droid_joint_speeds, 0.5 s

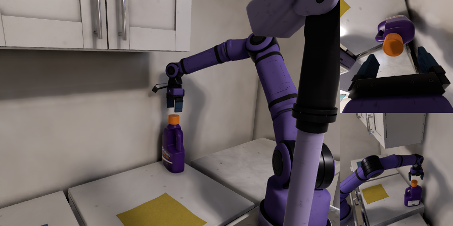R joints -140 -44 -123 86 -38 70 127, 897 -134 327, 1 0 -100, 97 -25 1, 94. Camera -30 569 584, 78 -57 -24, -59 -81 1

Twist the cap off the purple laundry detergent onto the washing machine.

[0.00, -0.01, 0.00, -0.01, 0.00, 0.01, -0.01, 0.72]
